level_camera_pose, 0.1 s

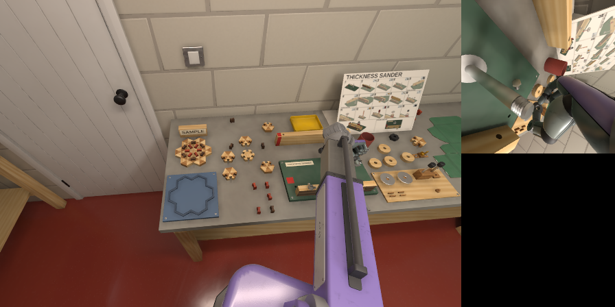R 555 750 518, 58 57 -59, 52 30 80, 0, tips 18 32 104, 18 62 105, 7 33 71, -8 28 65, -17 31 57. Base. Camera 831, 0 80 60, 100 0 0
R639687380558557441552530580000t500500500i500500500m500500500r500500500l500500500 B500500500

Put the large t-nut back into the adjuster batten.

R638687376549548427566535567000t499502498i501494497m500500501r500500499l501500501
